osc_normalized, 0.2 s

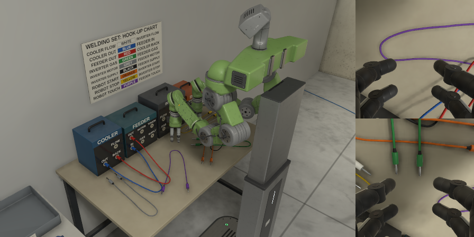R 419 -81 170, 0 0 -100, -65 76 0, 44, tips 19 -30 147, 18 30 146, -18 30 146, -18 -30 146. L 406 120 170, -1 0 -100, -64 76 1, 44, tips 18 30 147, 18 -30 146, -18 -30 146, -18 30 147. Base. Camera -588 1212 1227, 56 -63 -53, -74 -67 1

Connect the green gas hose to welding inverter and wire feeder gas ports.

[-0.002, -0.006, 0.000, 0.000, 0.000, 0.000, 0.29, 0.000, 0.000, 0.000, 0.000, 0.000, 0.000, 0.000, 0.000, 0.000, 0.000, 0.000, 0.000, -0.002, -0.006, 0.001, 0.000, 0.000, 0.000, 0.31, 0.000, 0.000, 0.000, 0.000, 0.000, 0.000, 0.000, 0.000, 0.000, 0.000, 0.000, 0.000, -0.060, -0.264, -0.005]
